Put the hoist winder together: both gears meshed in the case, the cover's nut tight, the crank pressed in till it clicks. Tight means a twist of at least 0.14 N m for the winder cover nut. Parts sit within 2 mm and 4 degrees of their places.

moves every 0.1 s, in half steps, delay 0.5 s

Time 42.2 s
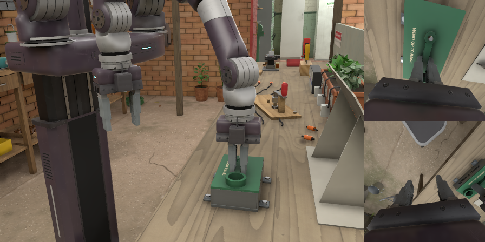C518 R465562429500600500587500550056e456436436 L530592429499600500596500473013e507485472

hold
hold
hold
L500498503500500500519
hold
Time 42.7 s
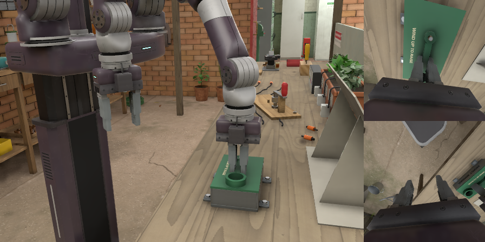C518 R465562429500600500587500550056e456436436 L530592429499600500596501472013e507485472

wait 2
L499498502
L499490502
L499478502
L498456503
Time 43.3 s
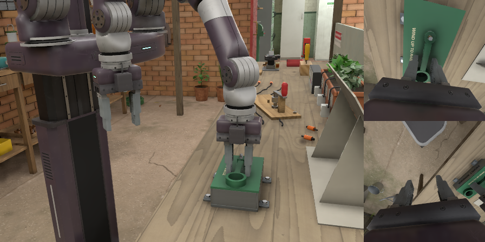C518 R465562429500600500587500550056e456436436 L530592429499600500596500472032e507485472

L495436506500500500524
L490424513
L482420521500502500500
L469428535500504500500
L461438543503504500500
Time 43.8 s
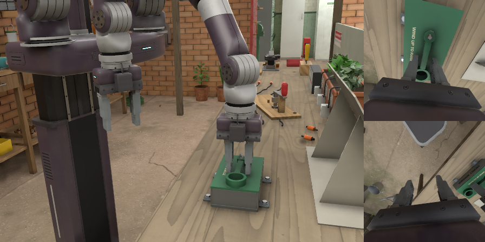C518 R465562429500600500587500550056e456436436 L530590428499600499596500472032e507483472

L458448546503506500500
L461456543
L471468533502502501500
L481480523502502501500
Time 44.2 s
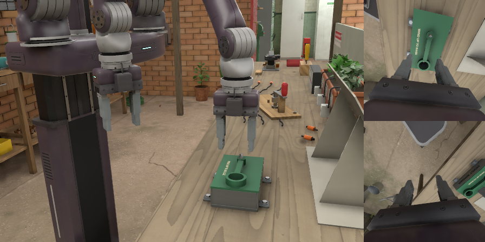C518 R465562429500600500587500550056e456436436 L528575431500600499596500472056e505468475

hold
hold
hold
L498498503 B500501503
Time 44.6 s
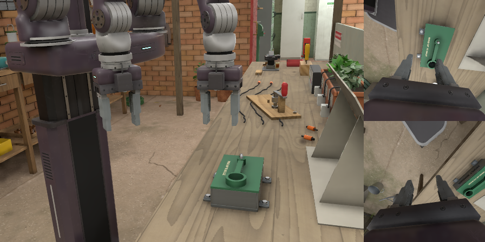C518 R465562430500600500587500550056e456436436 L520563440501600499595499469056e500453480

B500503511
B500506522
B500509534
B500512544
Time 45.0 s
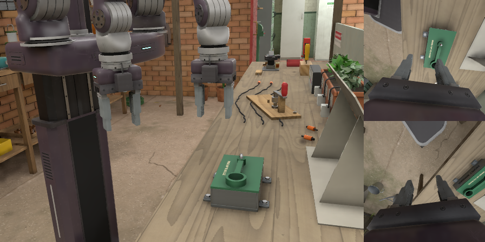C518 R465562429500600500587500550056e456436436 L517561442500600500595500468056e498450482

B500515553
B500517561
B500519568
B500520573
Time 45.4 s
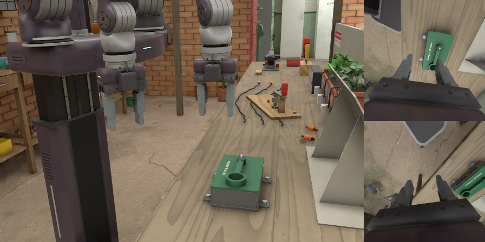C518 R468562431500600500585500553056e459436438 L520561446500600500596500471056e500450485

B500521575
B500522577
B500522578
B499521576
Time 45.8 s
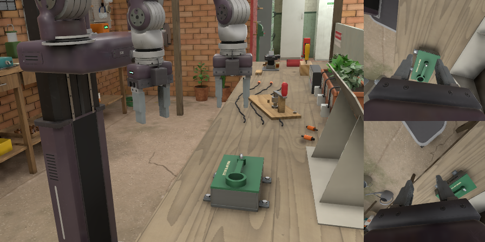C518 R483562444500600500576500565056e474436448 L532561466500600500599500486056e506450502

B499520571
B500518566
B500516560
B500514553
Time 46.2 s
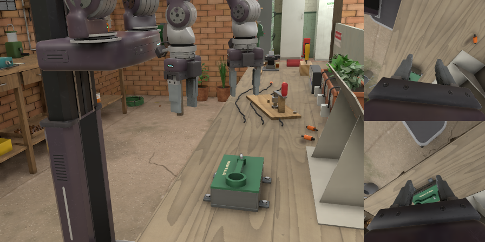C518 R502562465500600500559500581056e492436468 L545561498500600500600500509056e511450527

B500512543
B500509532
B500506522
B500503511
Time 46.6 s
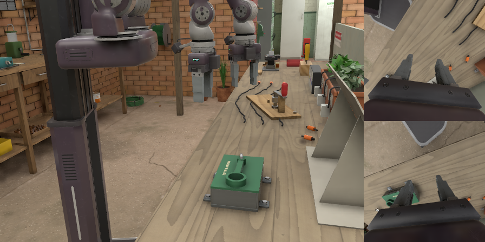C518 R514562490500600500540500592056e504436489 L549561531500600500595500531056e510449551

B502503507
B504507515
B507514530
B510520544
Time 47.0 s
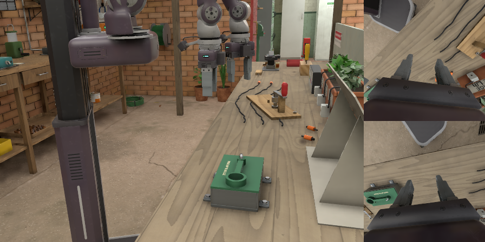C518 R520562506500600500527500596056e509436504 L548561552500600500590500544056e507450566

B513525555
B514530563
B515533569
B515533573
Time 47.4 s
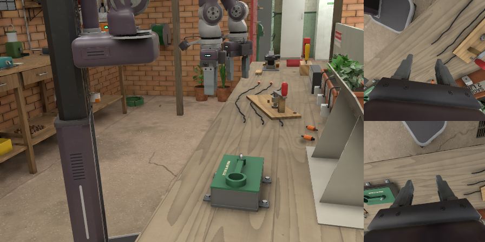C518 R521562510500600501523500597056e511436509 L548561557500600500588500547056e506450571

B515533572
B515531568
B513528561
B511524552
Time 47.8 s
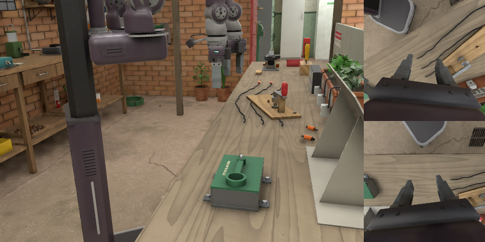C518 R528562536500600500507500600056e517436532 L546561587500600500580500561056e503450593

B509519540
B506512527
B503505513
hold
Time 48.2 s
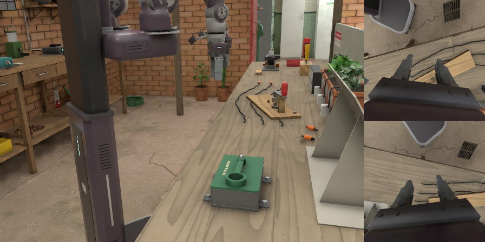C518 R529562571500600500485500599056e520436565 L537561624500600500565500576056e493449621

hold
hold
hold
hold
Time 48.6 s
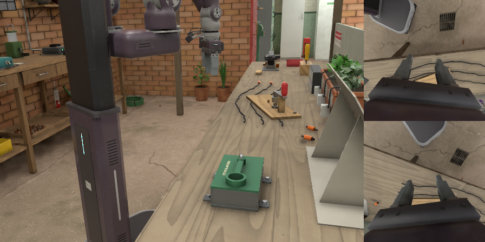C518 R526562592500600500473500596056e519436584 L527561646500600500554500584056e484449636

hold
L498498499
hold
hold
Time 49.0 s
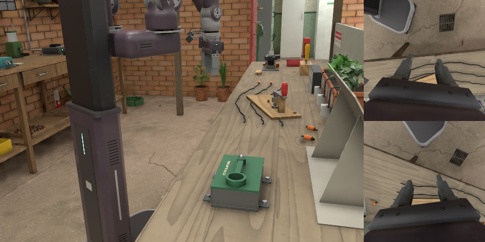C518 R527562591500600500472500596056e519436585 L527561645500600500554500584056e484450637

R510498502500508500495
R526500504500518500500
R549502507500534500500
R570502509500548500500
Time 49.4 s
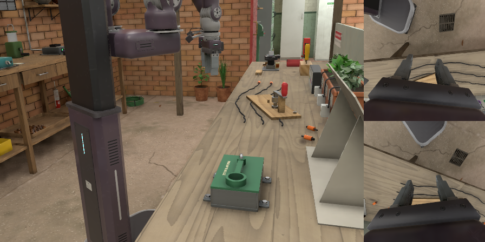C518 R527562592500600500472500596056e519436585 L527561646500600500554500584056e484450637

R587502510500560500500
R595502511499566497500
R597502512499566497500
R599502513499568497500
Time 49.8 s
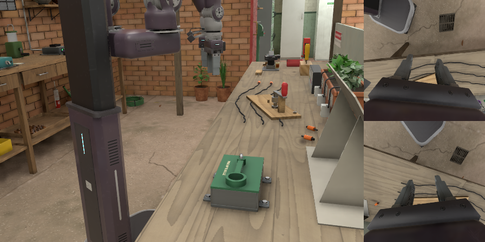C518 R530562592500600500479500598051e520436584 L527561646500600500554500584056e484450637

R599502513499568497500
R600502514501568498500
R600504514501568498500
R596506514499566497500
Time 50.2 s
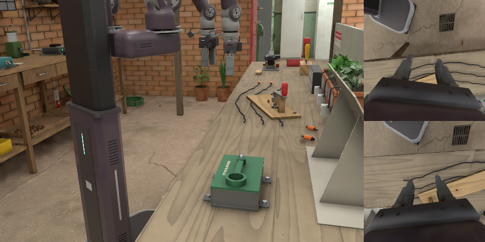C518 R548562594499600500521500598051e529439582 L527561646500600500554500584056e484450637

R584516511499564497500
R572528510499560497500
R555538508499552497500
R538542507501544498500
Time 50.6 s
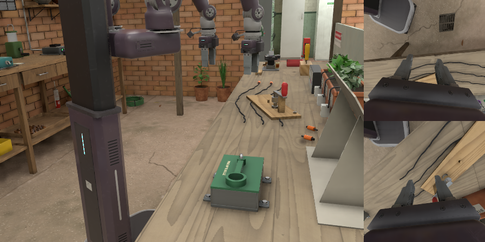C518 R571563597499600500567500574051e539446581 L527561645500600500554500584056e484450637

R524534505501530498500
R512522503499518497500
R504508502
R497500501501502498500
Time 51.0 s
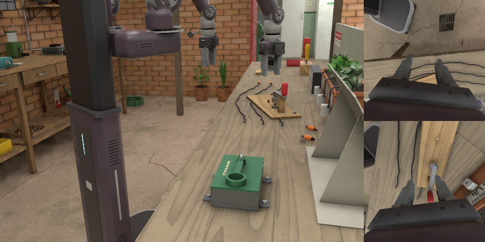C518 R590567599499600500594501534051e548458581 L527561645500600500554500584056e484449637

hold
hold
hold
hold
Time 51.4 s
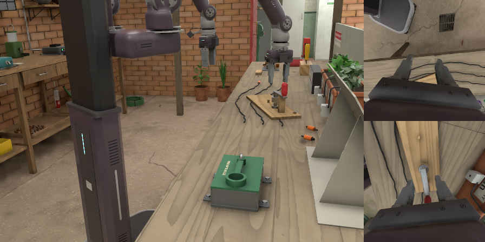C518 R597575600499600499599501510051e552467582 L527561645500600500554500584056e484449637

hold
R495498502
hold
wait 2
R497506503500500500489
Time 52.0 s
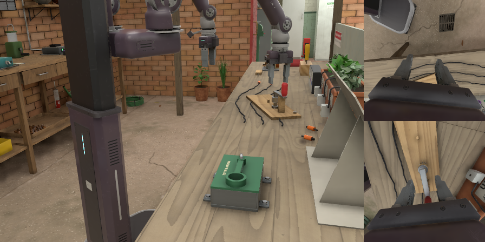C518 R597575600500600500600500509051e552468582 L527561645500600500554500584056e484450637

R496516509
R495526511
R495534511
R495534507
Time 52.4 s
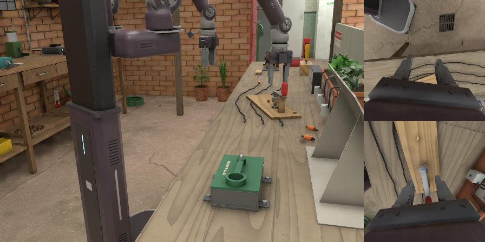C518 R596575600500600500600500509051e552468582 L527561645500600500554500584056e484449637

R497530503
R496528500
R496524500
R497516501
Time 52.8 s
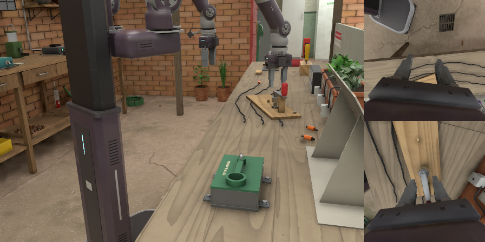C518 R596580602500600500600500509040e552471583 L527561645500600500554500584056e484449637

R497508501
R498502499
hold
hold
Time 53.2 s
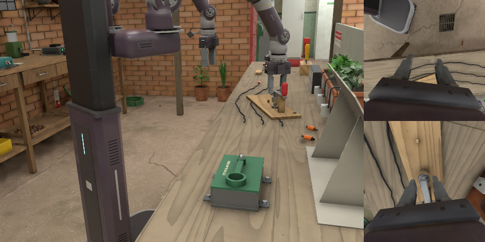C518 R596587602499600500600501509040e553477584 L527561645500600500554500584056e484449637

hold
R496498500500500500460
hold
hold
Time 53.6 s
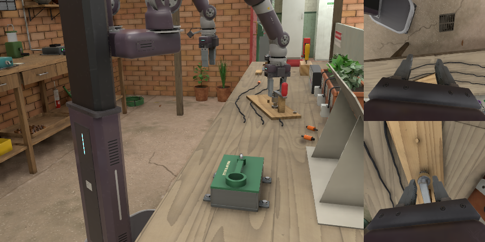C518 R596589602500600500600500509040e554480585 L527561645500600500554500584056e484449637

hold
R498494499 L493498506500498500484
R498486499 L484498513500494500500
R497468501 L470498526500490500500
R497448501 L454498544500484500500
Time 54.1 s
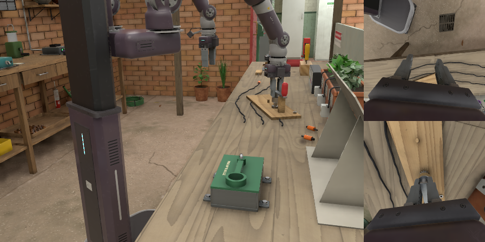C518 R596589602500600500600500509017e554480585 L527561645500600500554500584056e484449637

R496426500 L442498556500478500500
R493410501 L437498563500474500500
R484404502500496500500 L435498564500474500500
R471404501500492500500 L434498566502474501500
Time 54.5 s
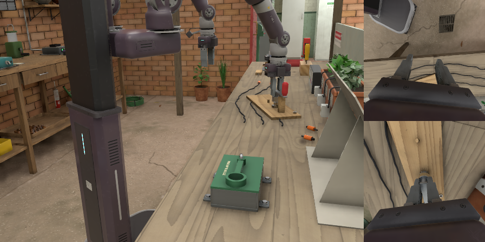C518 R596588602499600500600501509017e554479584 L525561647500600500551500586056e483449637

R458410502498490499500 L433498568502474501500
R445420503497488501500 L435498568502474501500
R431436504499488502500 L434498566500474500500
R422456505499488502500 L434498566500474500500
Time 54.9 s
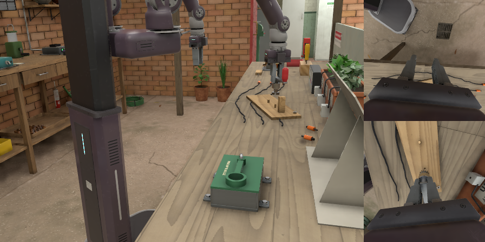C518 R595572603500600500600500509017e551467583 L513561660500600499536500593040e478446645

R418472505499488502500 L433498568502474501500
R415484506499488502500 L436500566502474501500
R413490505499488502500 L436500566501472503500
R414492503498488499500 L436498566501472503500
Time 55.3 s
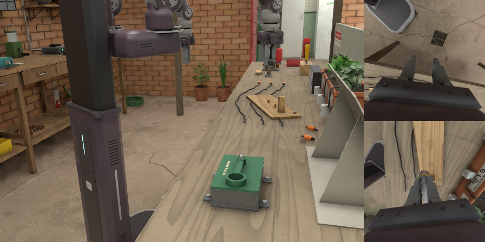C518 R585554603501600500598499517017e542449582 L500561675500600500517500599040e471443655

R417492502498488499500 L436498565502474501500
R423492503499488502500 L440498562502476501500
R438492503499492502500 L451498549502482501500
R459494500499494502500 L467498532502488501500
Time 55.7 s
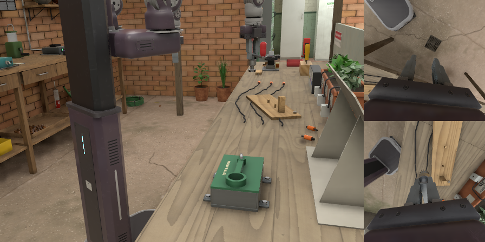C518 R568550605500600501597499526017e532439582 L485561689501600499497501600040e462443664

R478496500 L482498518502492501500
R492498499
hold
hold
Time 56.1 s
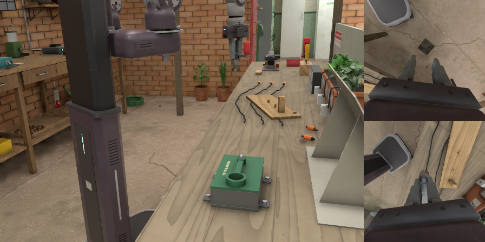C518 R551549606501600501594499534017e522433583 L472561703501600500478501597040e454443673

hold
hold
hold
hold
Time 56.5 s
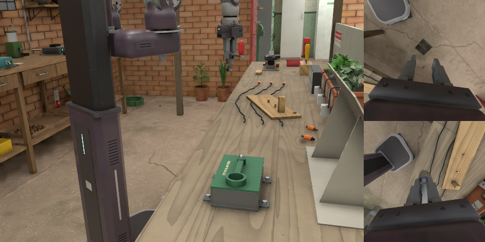C518 R547548607500600501593500536017e519431584 L469561706500600500473500596040e451444675

R500496496498500499500
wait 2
R498498499
hold
B499498494
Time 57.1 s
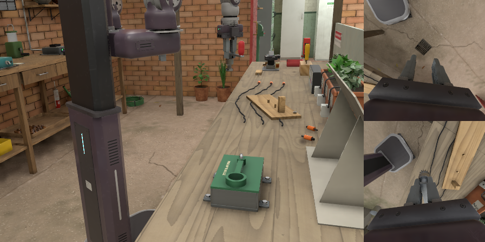C518 R547548607500600501593500536017e520431584 L469561706500600500473500596040e451444675

R499496497 B498496483
B496493471
B494489461
B492486451
B491484442
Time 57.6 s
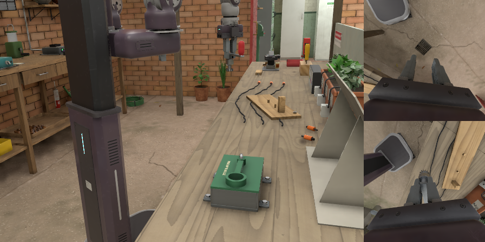C518 R547549606500600500593500536017e520431584 L469561706500600500473500596040e451444675

B490483434
B489482429
B489481425
B488480423
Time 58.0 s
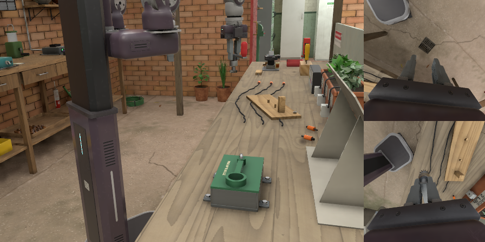C518 R550548592500600500596500526017e520431574 L482561699500600500483500599040e459444671

B488480423
L498498498500500500500 B488480425
B489481429
B490483434
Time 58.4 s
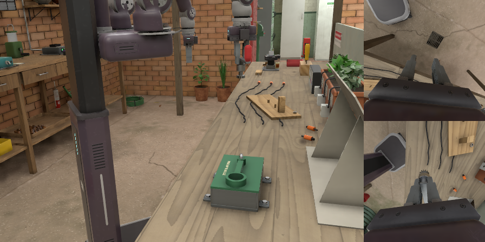C518 R552548560500600500600500506017e519431550 L508561679500600500503500600040e478444657

B491485442
B493487451
B494489461
B496492471
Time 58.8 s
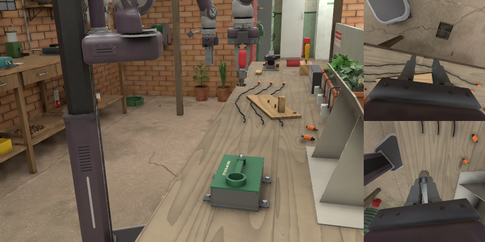C518 R546549524500600500599500483017e512431522 L531561650500600500526500596040e497444636

B498496483
B500498491
B501494486
B502488472
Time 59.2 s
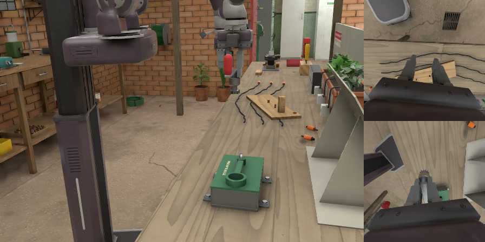C518 R537548500500600500594500467017e502431503 L542561627500600500542500591040e508444617

B502484464
B502486469
B501492483
B503494487
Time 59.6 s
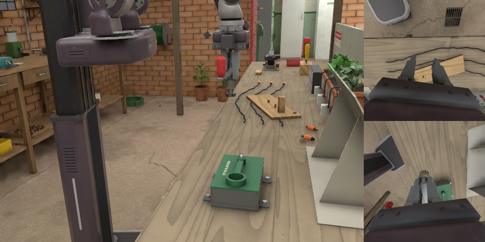C518 R534548493500600500592500462017e498431496 L546561619500600500547500588040e511444610

B510490476
B517484460
B522478447
B524473439
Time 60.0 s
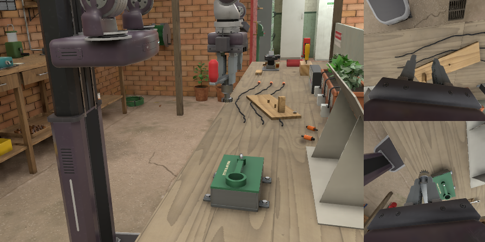C518 R529549477500600501589500453017e494431485 L553561602500600501555499584040e517444597

B525472438
B522476445
B517482457
B511489473
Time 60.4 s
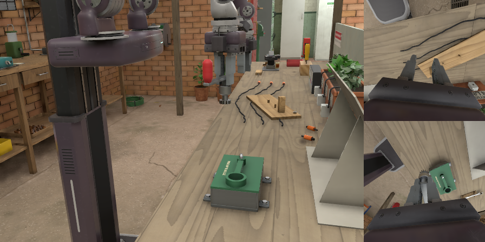C518 R527548467500600499584499446017e493432476 L562561588500600499562500578040e524444586

hold
hold
hold
hold
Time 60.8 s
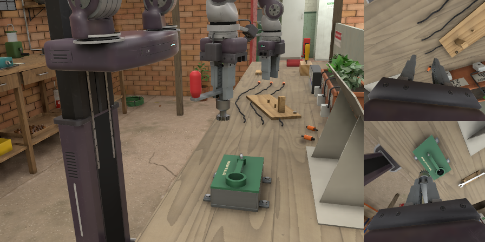C518 R521549436500600501573501432017e489431454 L577561550500600501575500566040e539444557

hold
L508500506500498500500
L519500523500496500500
L537502545500494500500
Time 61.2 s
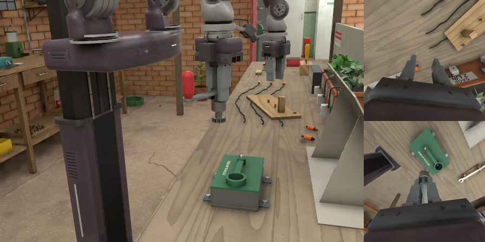C518 R519548433500600500571500430017e487431449 L578561545500600500577500564040e542444549

L553504560500490500500
L564506571500488500500
L570508574501488499500
L566518570501488499500
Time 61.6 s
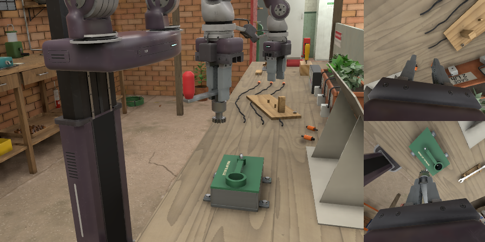C518 R519549433500600500571500430017e487431449 L580561546500600500576500565040e543445550

L557528564501488499500
L548544554501488499500
L537558542501488499500
L530562532500490497500
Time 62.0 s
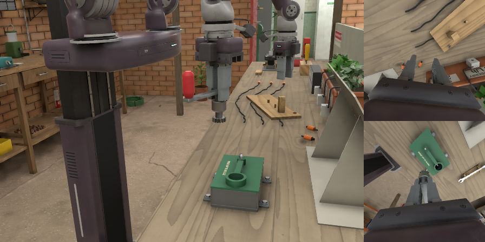C518 R519548433500600500571500430017e487431449 L592562560499600500571501570040e548450557

L525560526500492497500
L518544519503494497500
L508528512503496497500
L503510506
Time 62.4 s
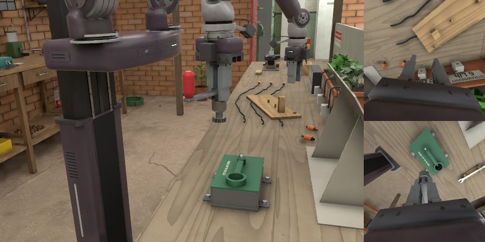C518 R519548433500600500571500430017e487431449 L604570573499600500564501576040e555463565

hold
hold
hold
hold
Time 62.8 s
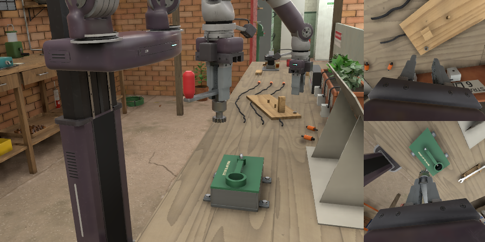C518 R519548433500600500571500430017e487431449 L610582578499600500560500580040e559477569

hold
hold
L497496497
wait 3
L497510503500500500487
